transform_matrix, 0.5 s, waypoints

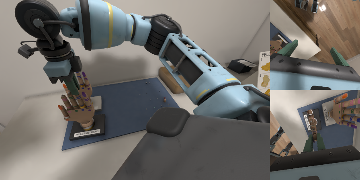R 519 -173 245, 6 -3 -100, 76 -65 6, 14. L 322 174 367, 0 0 -100, 0 100 0, 110. Base. Head -52 40. Camera 177 -67 487, 47 -61 -64, -79 -61 0
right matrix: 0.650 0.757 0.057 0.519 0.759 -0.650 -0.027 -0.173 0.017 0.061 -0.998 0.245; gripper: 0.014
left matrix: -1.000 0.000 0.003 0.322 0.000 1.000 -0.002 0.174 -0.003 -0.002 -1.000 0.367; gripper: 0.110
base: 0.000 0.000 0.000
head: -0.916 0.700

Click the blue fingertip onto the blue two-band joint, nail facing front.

right matrix: 0.650 0.758 0.056 0.518 0.760 -0.649 -0.029 -0.171 0.014 0.061 -0.998 0.239; gripper: 0.000
left matrix: -1.000 0.000 0.002 0.322 0.000 1.000 -0.002 0.174 -0.002 -0.002 -1.000 0.366
